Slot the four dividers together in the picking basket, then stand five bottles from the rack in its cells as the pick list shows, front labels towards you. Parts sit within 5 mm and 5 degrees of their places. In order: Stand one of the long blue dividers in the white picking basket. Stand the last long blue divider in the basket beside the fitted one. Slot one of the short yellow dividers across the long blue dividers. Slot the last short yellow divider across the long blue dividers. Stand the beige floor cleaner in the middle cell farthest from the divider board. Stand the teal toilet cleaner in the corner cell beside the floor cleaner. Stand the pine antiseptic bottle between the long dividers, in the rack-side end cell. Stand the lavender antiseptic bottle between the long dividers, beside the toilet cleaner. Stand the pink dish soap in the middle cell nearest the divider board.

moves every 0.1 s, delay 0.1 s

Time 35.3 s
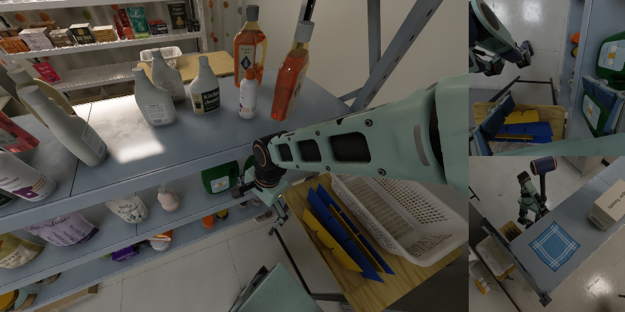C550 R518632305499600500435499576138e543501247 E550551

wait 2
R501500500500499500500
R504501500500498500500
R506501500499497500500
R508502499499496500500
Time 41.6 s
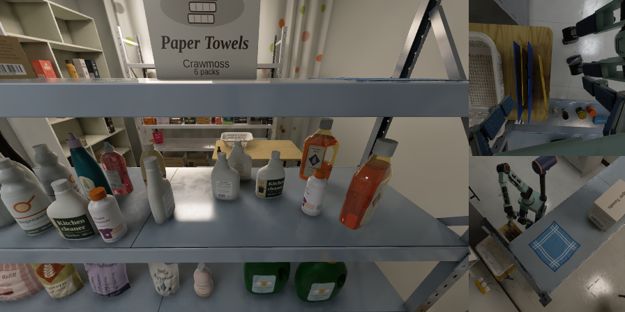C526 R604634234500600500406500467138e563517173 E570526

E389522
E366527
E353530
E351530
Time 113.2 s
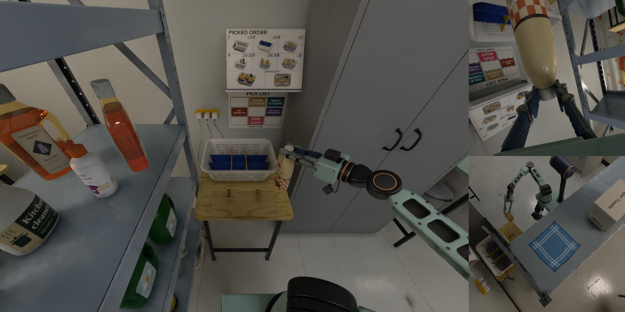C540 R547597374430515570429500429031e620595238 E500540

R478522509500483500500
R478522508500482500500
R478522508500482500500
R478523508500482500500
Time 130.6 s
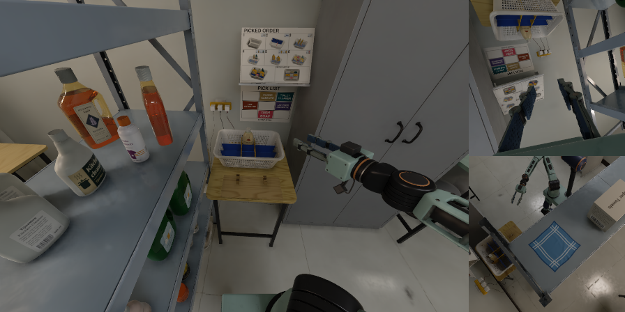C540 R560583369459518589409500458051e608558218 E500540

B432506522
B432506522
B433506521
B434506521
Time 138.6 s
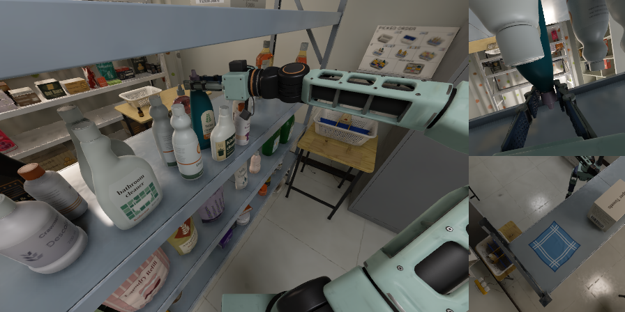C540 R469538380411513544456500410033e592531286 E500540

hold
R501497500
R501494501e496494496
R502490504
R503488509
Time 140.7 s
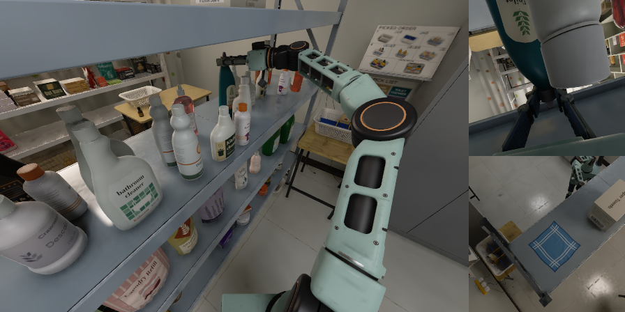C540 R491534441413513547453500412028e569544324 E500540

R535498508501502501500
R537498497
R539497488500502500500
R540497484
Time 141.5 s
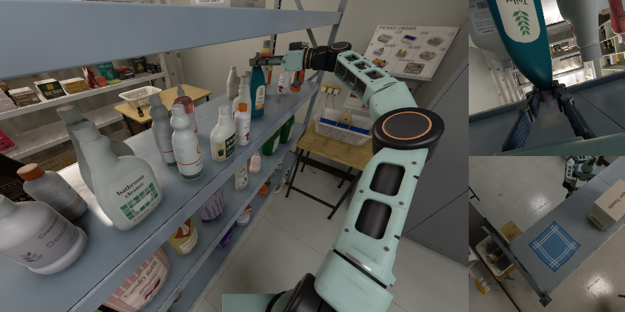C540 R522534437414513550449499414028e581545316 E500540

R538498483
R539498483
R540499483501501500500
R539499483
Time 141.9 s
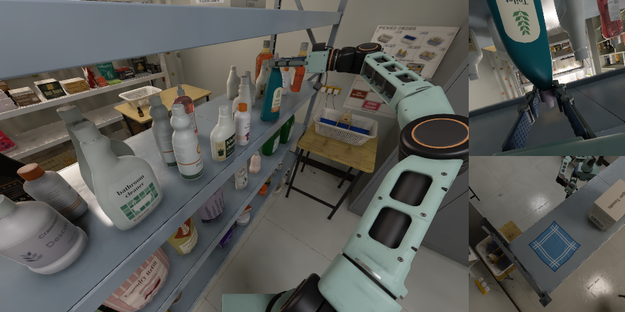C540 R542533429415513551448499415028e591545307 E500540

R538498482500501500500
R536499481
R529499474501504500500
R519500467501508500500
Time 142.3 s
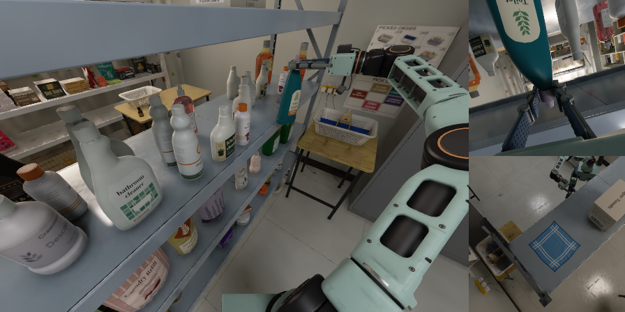C540 R556534422416513553447499415028e595545302 E500540

R508502458500511500500
R501507455499513499500
R497517458499512499500
R497528463500510500500
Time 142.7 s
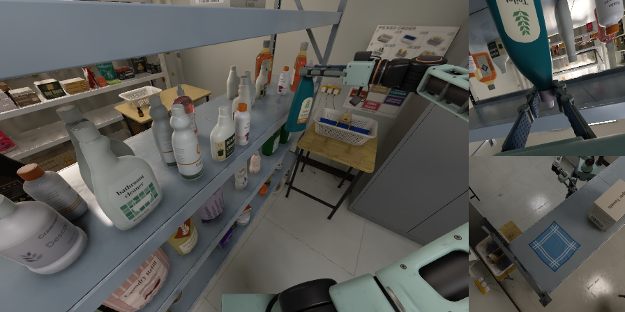C540 R561537404428512569431500428028e601534266 E500540

R499536466500509500500
R500536469500507500500
R499523480499504500500
R499507493
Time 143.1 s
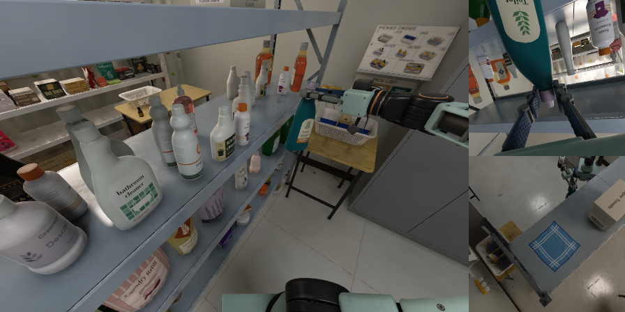C540 R561551392438512578422500438028e604538249 E500540

hold
hold
R500498500
hold
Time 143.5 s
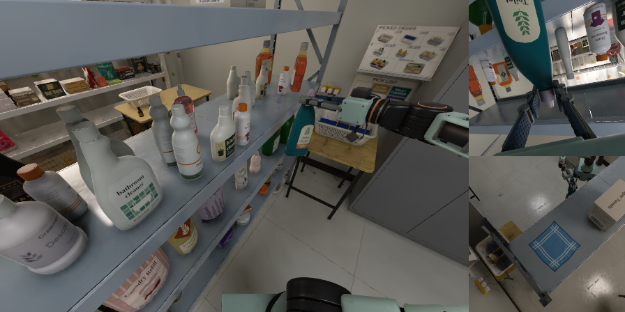C540 R560553390439513578421499438028e604538247 E500540

R500506494501502500500
R500523482501506500500
R499535471500509500500
R498539468500509501500
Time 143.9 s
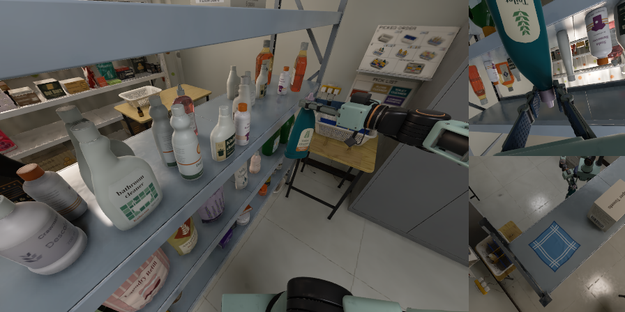C540 R560558387442512581419500442028e606542242 E500540

R498538470500508501500
R499537472499508500500
R499531476499506500500
R498521483500504500500
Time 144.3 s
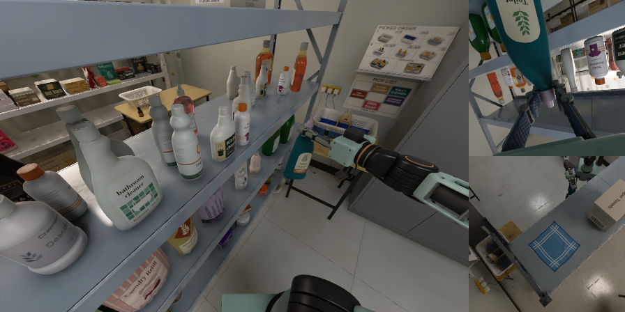C540 R560576374455512588411500455028e609557226 E500540

R499512491500502500500
R500504496
hold
R500499500
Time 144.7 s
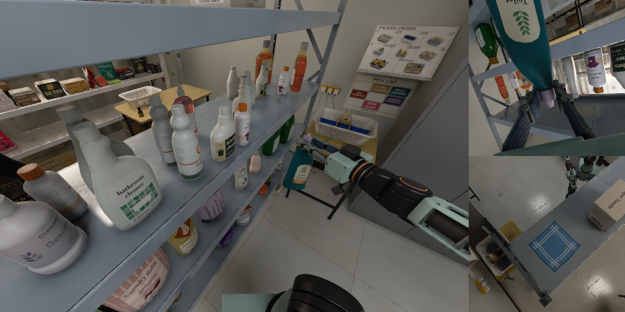C540 R560582369459512590409500458028e610564220 E500540

hold
B503499497
B510495490
B520490478
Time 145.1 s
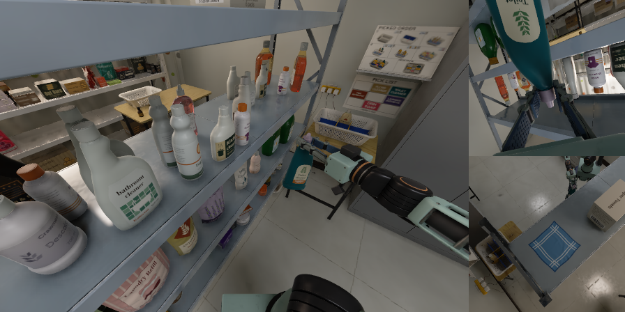C540 R560582369458512590409500458028e610564221 E500540

B531484466
B541479455
B548475447
B552472442
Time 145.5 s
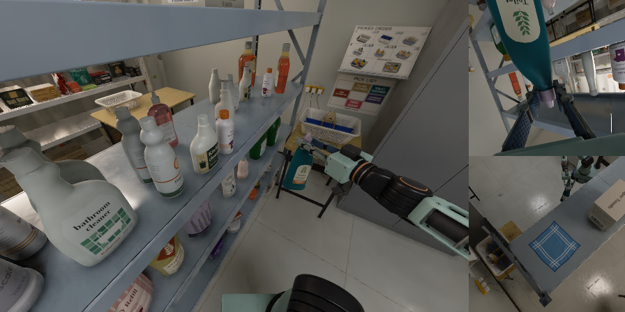C540 R560582369459512590409500458028e610564221 E500540

B555470439
B556469437
B554470439
B549473445
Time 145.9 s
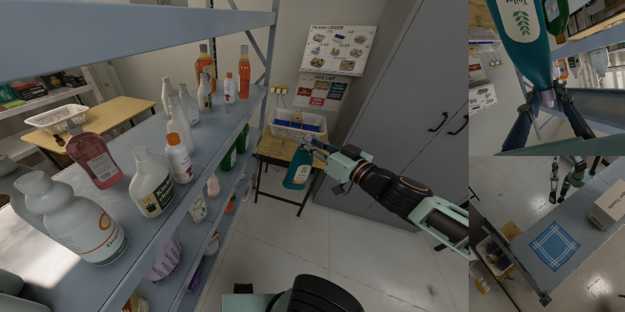C540 R560583369458513590409500458028e610564220 E500540

B544477450
R499498499500501500500 B537481459
R499498498 B527487471
B516492483
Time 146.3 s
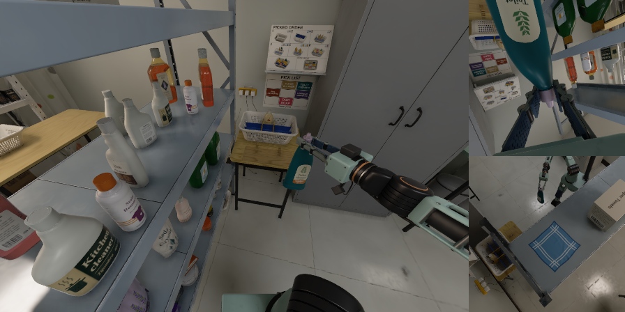C540 R560583369459513590409500458028e610564220 E500540

B506497493
B506500498
B515501497
B527500494
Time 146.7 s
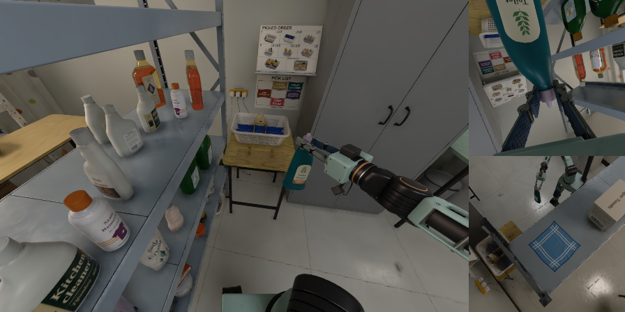C540 R560582369459512590409500459028e610564222 E500540

B537499492
B546499490
B552499488
B559498486
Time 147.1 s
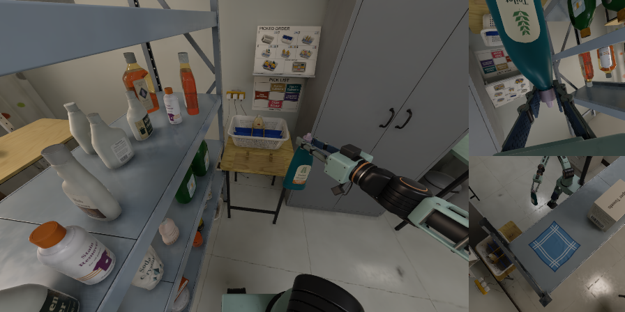C540 R560582369459512590409500459028e610564223 E500540

B564498486
B567498485
B567499485
B567499484
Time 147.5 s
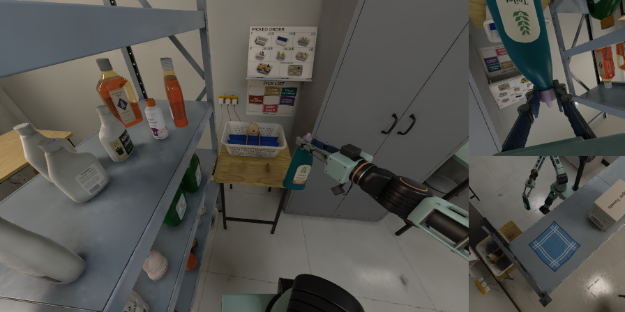C540 R560583369459513590409500459028e610564220 E500540

B565498485
B563498486
B558499487
B551499488
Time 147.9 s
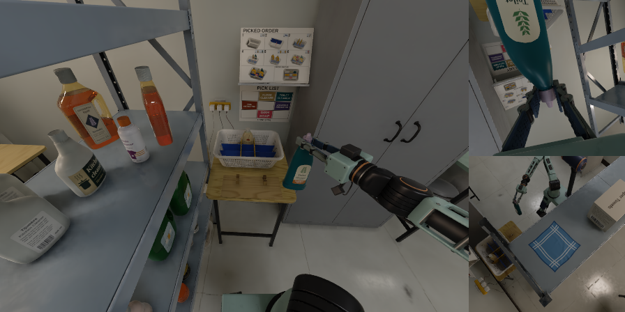C540 R560583368459513590409500459028e610564220 E500540

B544499490
B535499492
B527499494
B516500496
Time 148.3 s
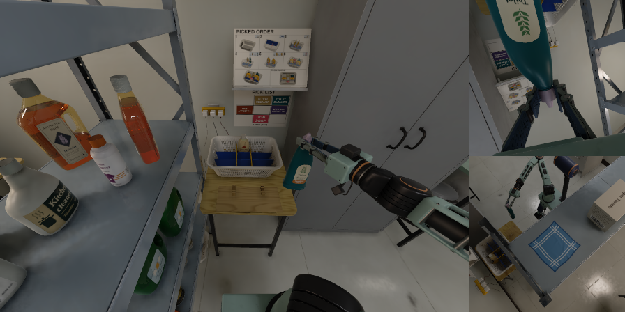C540 R560583369459513590409500459028e610564220 E500540

B506500498
hold
hold
hold
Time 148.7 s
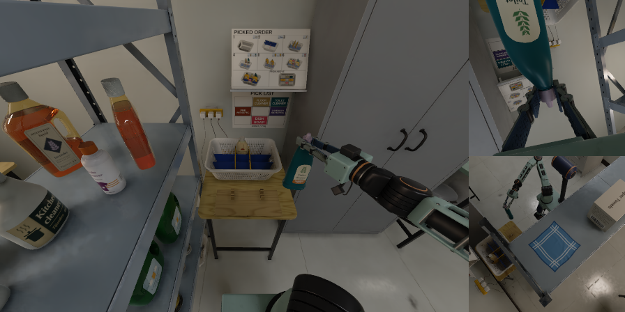C540 R560582369459512590409500459028e610564220 E500540

hold
hold
R499500505
R497501512
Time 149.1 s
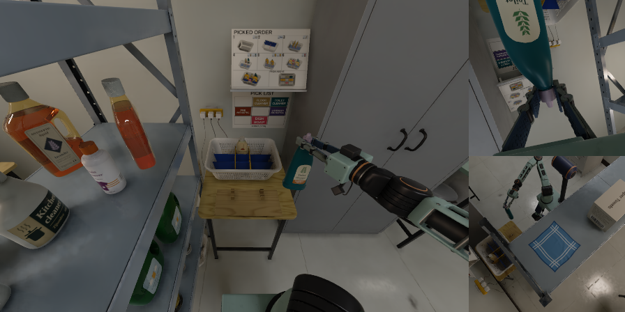C540 R560582369459513590409500459028e610564220 E500540

R495504523500499500500
R493506532
R491508542500499500500
R489508548
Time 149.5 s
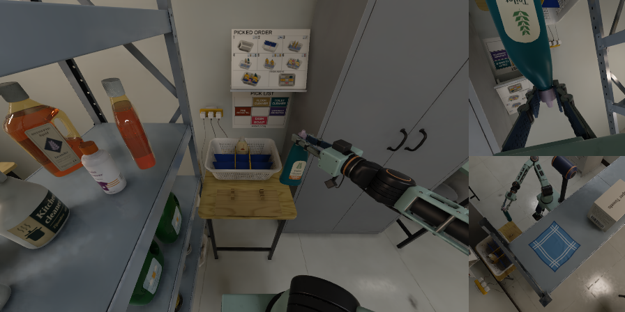C540 R558585378458513590409500458028e615567232 E500540

R489509549500499500500
R489509549
R489509550500499499500
R489509549
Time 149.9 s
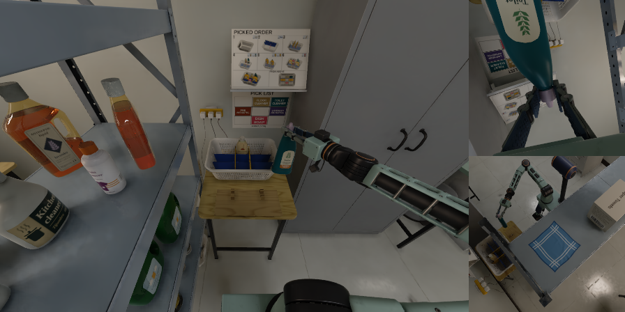C540 R553589400456512589410500456028e621573257 E500540

R489508549499499500500
R489508548499499500500
R489508549500499499500
R489509550
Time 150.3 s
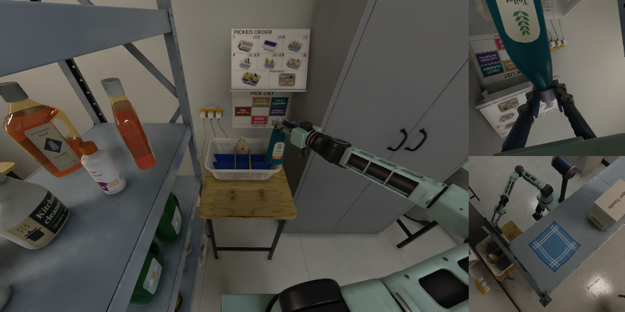C540 R548593421454513588412500453028e618575280 E500540

R489509549500499500500
R489508549500499500500
R490508548500500499500
R489508549500500499500e469499545
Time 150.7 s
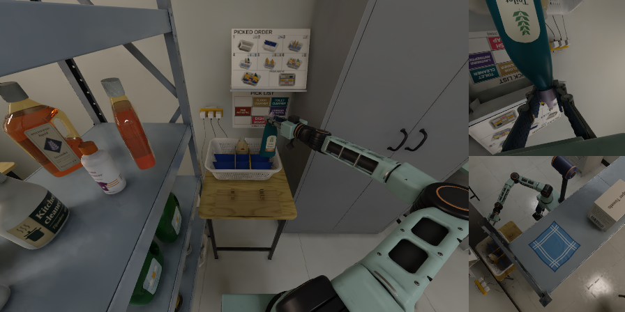C540 R543598444452513586413500451028e610578301 E500540

R489508549500499499500e465498543
R490507549
R491509546500500499500
R491512542
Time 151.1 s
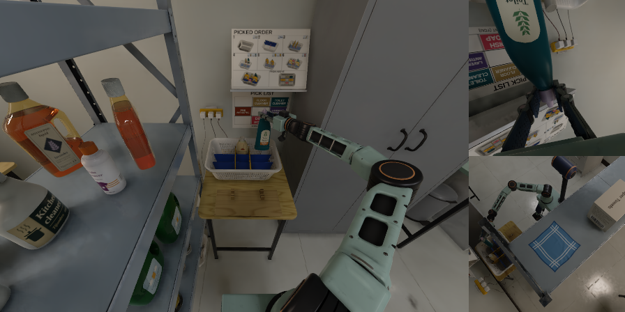C540 R538603465450514585414500449028e594580321 E500540

R494520529500500499500
R498527515
R501524505
R501516501
